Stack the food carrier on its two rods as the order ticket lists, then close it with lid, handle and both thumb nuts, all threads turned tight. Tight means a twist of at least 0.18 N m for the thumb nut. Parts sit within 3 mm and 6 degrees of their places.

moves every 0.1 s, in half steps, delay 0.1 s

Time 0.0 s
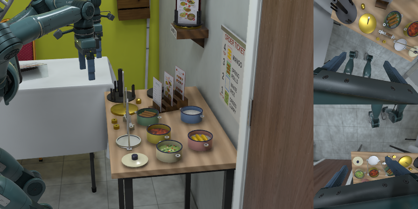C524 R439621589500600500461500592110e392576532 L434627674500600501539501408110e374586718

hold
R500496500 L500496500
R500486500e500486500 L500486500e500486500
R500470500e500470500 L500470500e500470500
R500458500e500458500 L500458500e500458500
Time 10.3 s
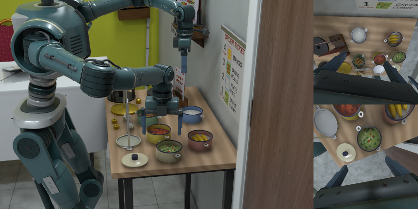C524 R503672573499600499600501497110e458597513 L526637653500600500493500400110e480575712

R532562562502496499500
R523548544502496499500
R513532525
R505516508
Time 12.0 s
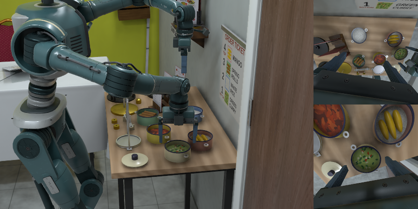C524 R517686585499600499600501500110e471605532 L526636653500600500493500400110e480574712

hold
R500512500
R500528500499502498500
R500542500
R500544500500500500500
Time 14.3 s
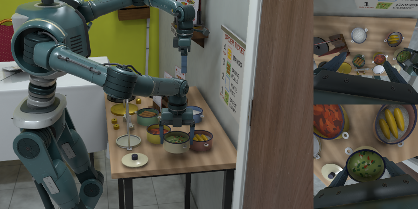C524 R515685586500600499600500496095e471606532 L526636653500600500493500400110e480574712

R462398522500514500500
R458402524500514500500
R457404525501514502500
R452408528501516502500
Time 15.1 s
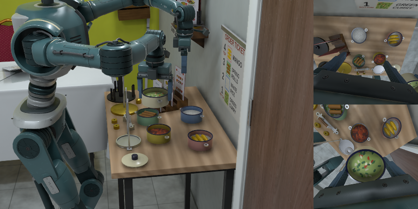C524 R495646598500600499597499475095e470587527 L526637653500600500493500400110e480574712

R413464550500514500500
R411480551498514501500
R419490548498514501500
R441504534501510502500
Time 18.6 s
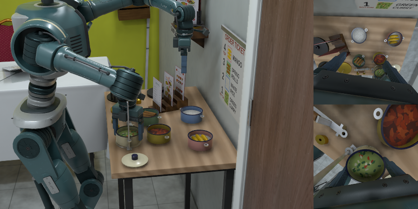C524 R470695613500600500592500461095e475612543 L526636653500600500493500400110e480574712

hold
hold
hold
hold
R500474500 L505512504500502500500
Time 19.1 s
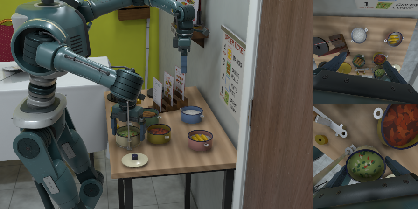C524 R470695613500600500592500461110e475613543 L526636653500600500493500400110e480574712

R500446500 L509528511
R501418502e509446487 L516558521500502500500
R502400499 L521582527500504500500
R506390499500498500500 L523598528500504500500
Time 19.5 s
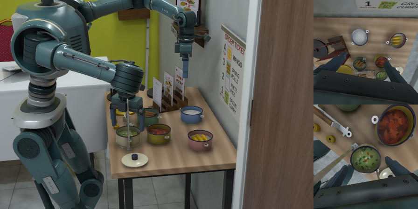C524 R470682613500600500592500461110e476607541 L528645656500600500492500400110e481577712

R516396495500494500500 L523598526502504499500
R544410484500492500500 L521598527502504499500
R570426473500490500500 L521598527500504500500
R587438466500488500500 L521596527499504498500
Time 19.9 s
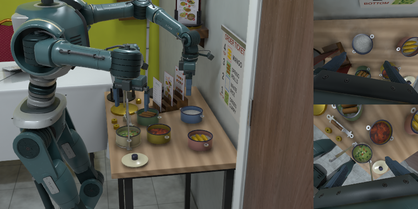C524 R477662611500600500593500464110e476594537 L533666662500600501489501401110e483588712

R592444466500488500500 L518590522501504497500
R594448465500488500500 L509568514
R592450466500488500500 L503544505500502500500
R594448465500488500500 L501520502
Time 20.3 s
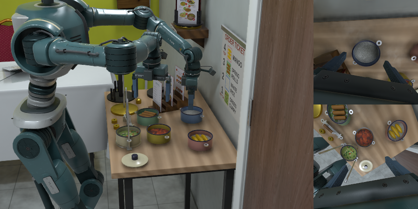C524 R496650603500600501596500473110e473588532 L536683665500600501486501401110e483599710

R594450465500490500500
R591452464499490498500e504474514
R586458467499490498500 Le504492495
R567472475499492498500 L500500500
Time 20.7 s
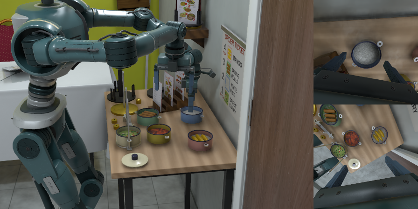C524 R516639596500600500598500480110e473583533 L536684665500600501486501401110e483600709

R544488484499494498500
R521496492
R508498497
hold
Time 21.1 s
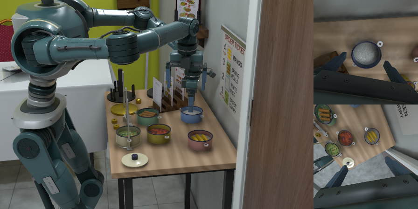C524 R524636593500600500599500484110e474582536 L536684666500600501486501401110e483599709

hold
L501512497
L502528496
L503540498
L502544499
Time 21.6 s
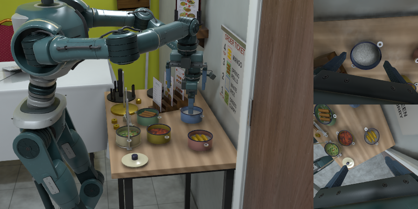C524 R524636593500600500599500484110e474582536 L537687665500600501486501401110e484601708

L500538500
L500526500
L500512500
hold
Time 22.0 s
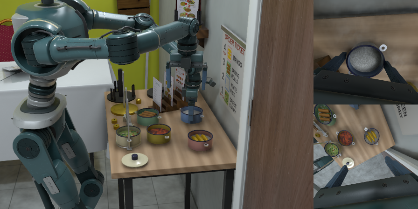C524 R524636593500600500599500484110e474582536 L537695665500600501486501401110e484606705

hold
hold
L501500502500500500480
hold
hold
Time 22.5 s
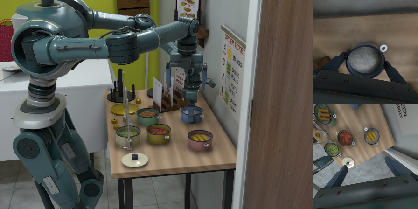C524 R524636593500600500599500484110e474582536 L537695665500600501486501401110e484606705

hold
hold
hold
L500488500
L500468500502500499490
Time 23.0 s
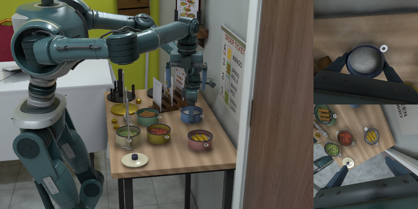C524 R524636593500600500599500484110e474582536 L537695665500600501486501401096e484606705

L492442491500504500500
L476422480500514500500
L461414468500520500500
L448418459500520500500
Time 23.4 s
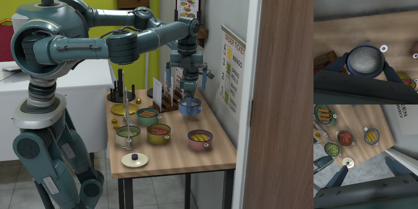C524 R524636593500600500599500484110e474582536 L533682662501600501480501402096e483599709

L441428455501520502500
L436432451501522502500
L435434449499522503500
L434436447498520501500
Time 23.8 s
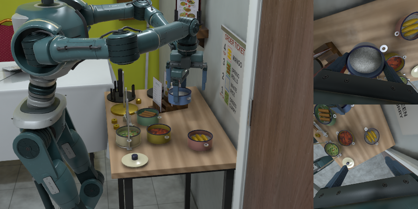C524 R524636593500600500599500484110e474582536 L521667652501600501465502406096e483589712

L432440448500520500500e500460488
L431440446501520502500e502458480
L430442445501522502500e501458476
L428444446500522500500
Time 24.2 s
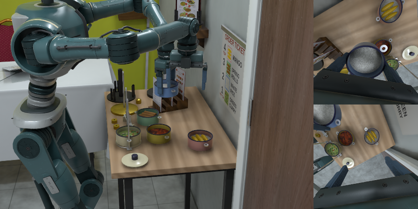C524 R524636593500600500599500484110e474581536 L507654641501600501451501413096e483580709

L427448444498520501500
L427450444499520503500
L426458442501520502500
L421464438500522500500
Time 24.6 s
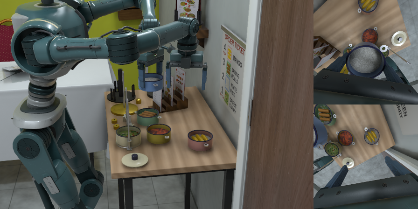C524 R524636593500600500599500484110e474581536 L491643629500600501439501421096e483574703

L420474440500520500500
L422484443498520501500
L437496452498516501500e500488443
L459508469500510500500
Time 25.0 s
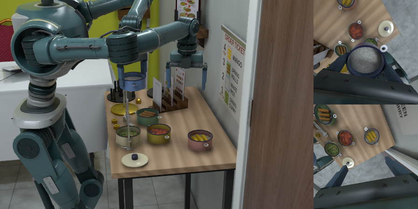C524 R524636593500600500599500484110e474581536 L475638616501600501427501431096e484570690

L479512485500506500500
R500502500
hold
hold
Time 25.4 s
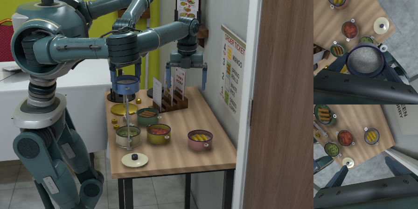C524 R524636593500600500599500484110e474581536 L471640613501600501425501434096e484569685

hold
L500520500
L500540500
L500548500
L500542500
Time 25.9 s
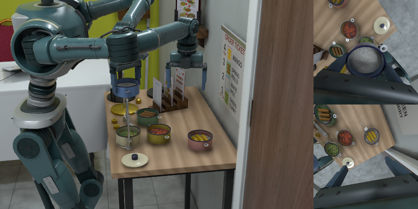C524 R524636593500600500599500484110e474581536 L471644613501600501425501434096e485571684

L500530500
L500518500
L500508500
hold
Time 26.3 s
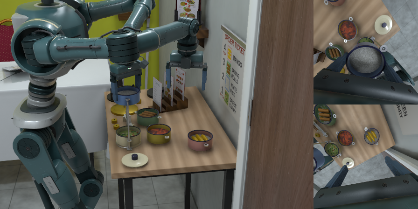C524 R524636593500600500599500484110e474581536 L471651613501600501425501434096e486575683

L500500500
hold
L500502500
L500516500
L500536500
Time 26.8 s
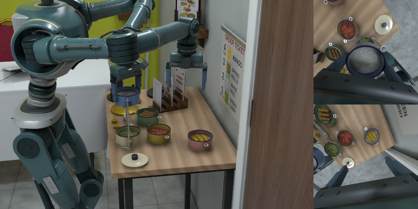C524 R524636593500600500599500484110e474581536 L471652613501600501425501434096e486575683

L500562500
L501582502
L500592500
L500590500e504546483
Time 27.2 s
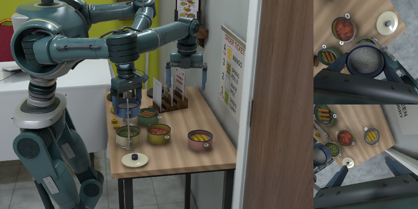C524 R524636593500600500599500484110e474581536 L471667614501600501425502434096e487582681

L500576500
L498560501500500500500
L500540500
L500524500
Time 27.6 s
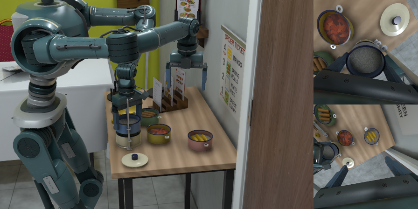C524 R524637593500600500599500484110e474581536 L471682614501600501425501434096e487592677

L500510500
hold
hold
L500502500500500500514
hold
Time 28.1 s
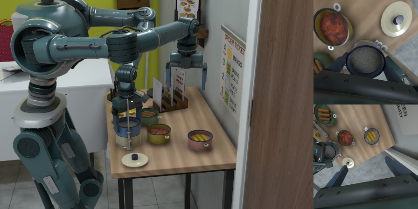C524 R524636593500600500599500484110e474581536 L471684613501600501425501434096e487594677

hold
hold
hold
hold
L498476501
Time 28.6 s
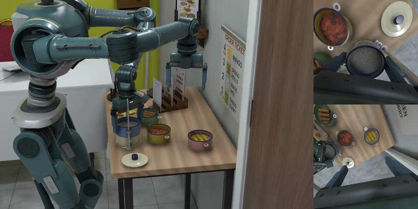C524 R524636593500600500599500484110e474581536 L471684613501600501425501434110e487594677

L499452503500498500500
L502426503500488500500
L505412511500476500500
L514414529502468499500
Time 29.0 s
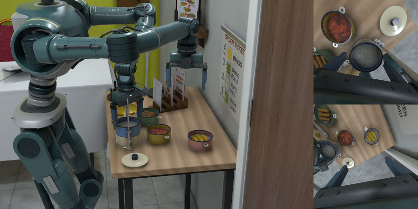C524 R524636593500600500599500484110e474581536 L471675614501600501427501431110e487588679

L519430549502464499500
L527460570501462502500
L534490585501462502500e487482588
L537512590500462500500
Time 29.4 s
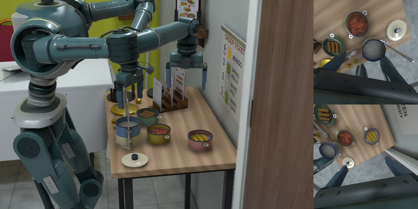C524 R524636593500600500599500484110e474581536 L474661621502600501444502417110e486579692

L536522588500464500500
L535530586500464500500
L534536585500462500500
L532542581502462499500
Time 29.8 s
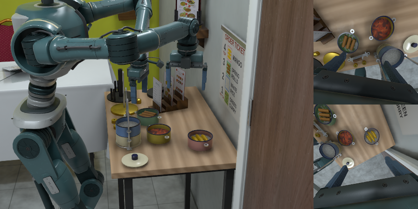C524 R524636593500600500599500484110e474582536 L483664642501600501472501404110e482580711

L531550575502464499500
L523560556500470500500e485528533
L515566535500478500500e495532515
L505556516500488500500e503526498
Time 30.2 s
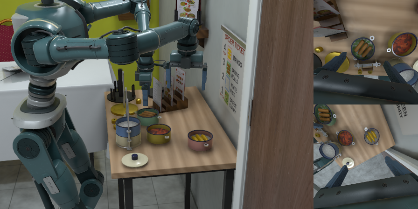C524 R524637593500600500599500484110e474582536 L489675658501600501498501400110e477585723

L501542506e504524495
L500524500e504512495
Le502502496
hold
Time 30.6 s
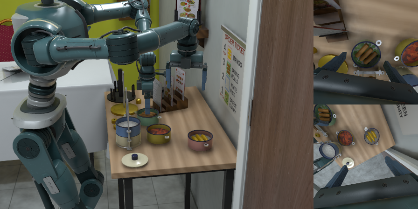C524 R524636593500600500599500484110e474581536 L489684660500600501503501400110e478590722

hold
hold
hold
L500512500
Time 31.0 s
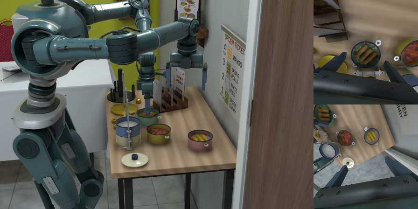C524 R524636593500600500599500484110e474582536 L489684660501600501503501400110e478590722

L502528499
L502542499
L500546500
L498538501
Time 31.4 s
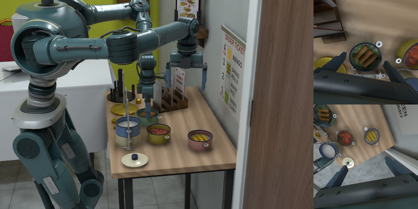C524 R524636593500600500599500484110e474582536 L490689660500600501503501400110e479593721

L500524500
L500512500
hold
hold
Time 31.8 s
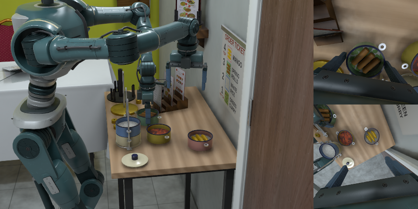C524 R524636593500600500599500484110e474582536 L490695660500600501503501400110e479597719

hold
L500500500500500500480
hold
hold
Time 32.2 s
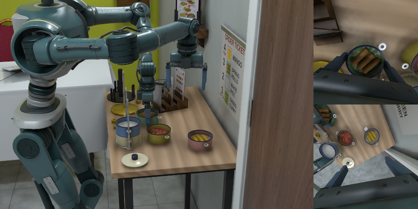C524 R524636593500600500599500484110e474582536 L489695660501600501503501400100e479597719

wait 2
L500500500500500500492
L500486500
L500464500
L500434496500508500500
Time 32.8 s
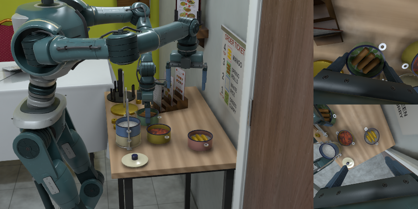C524 R524637593500600500599500484110e474582536 L489695660501600501503501400095e479596720

L498408489500522500500
L494394480502532499500
L489394471503536501500
L486396462501536502500e500438481
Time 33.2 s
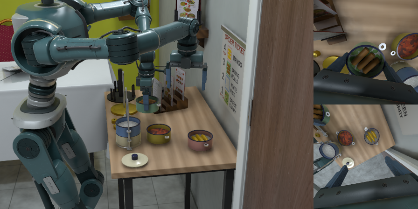C524 R524636593500600500599500484110e474582536 L489677658501600501489501401095e478586722

L482402457498536501500
L480404449500536500500
L478406446500536500500
L477410441500536500500
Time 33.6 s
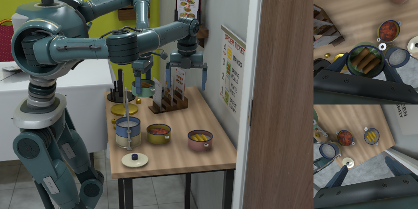C524 R524636593500600500599500484110e474582536 L485655649501600501463501407095e478574718

L473416434501536502500
L468430423501536502500e510460430
L465450414500534500500e512468417
L463476407498534501500e515486411
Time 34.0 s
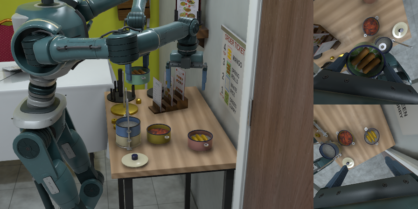C524 R524636593500600500599500484110e474581536 L479638634501600502440502420095e479565706

L462502406498534501500
L469520425498528501500
L481528455499520498500
L491524482497512499500
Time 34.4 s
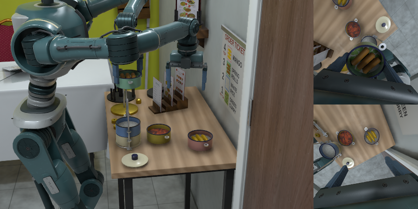C524 R524637593500600500599500484110e474581536 L472637616500600502423501437095e482565687

L498512497
L500504500500500500500
L500500500
hold
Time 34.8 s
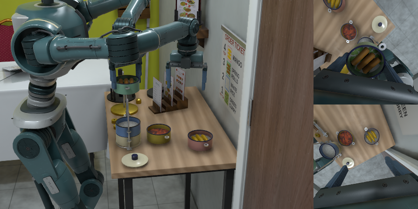C524 R524636593500600500599500484110e474581536 L471640613501600501419501441095e483567685

L500510500
L501530502
L501544502
L500544500
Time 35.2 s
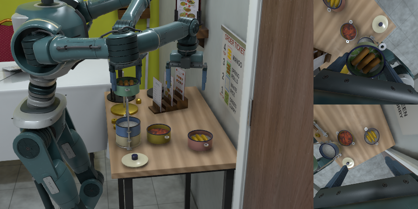C524 R524636593500600500599500484110e474581536 L471643613501600501420501441095e484568684

L498536501
L500524500
L500514500
hold
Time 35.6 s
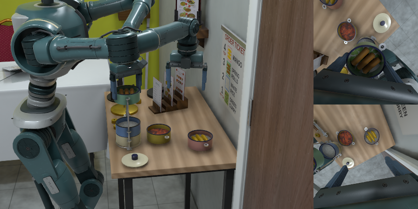C524 R524636593500600500599500484110e474581536 L471651614501600501420501441095e485572683

hold
hold
L498516501e500502493
L500538500e503514489
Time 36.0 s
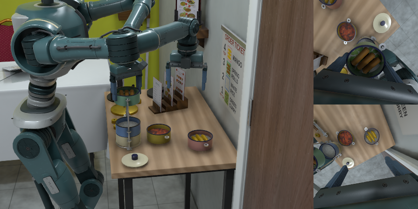C524 R524636593500600500599500484110e474581536 L471652614501600501420501441095e485573683

L500562500e505532482
L500578500e507542481
L500574500500500500500
L498560501
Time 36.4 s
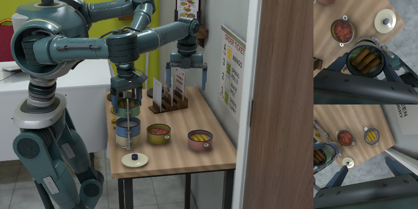C524 R524636593500600500599500484110e474581536 L471666614501600501420502441095e486578680

L500540500
L500526500
hold
hold
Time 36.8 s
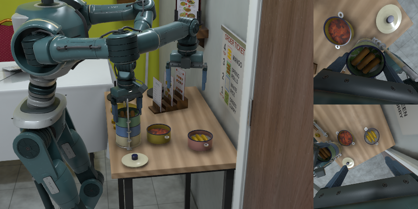C524 R524636593500600500599500484110e474581536 L471673614501600501420502441095e487584677

L500502500501500502515
hold
hold
hold
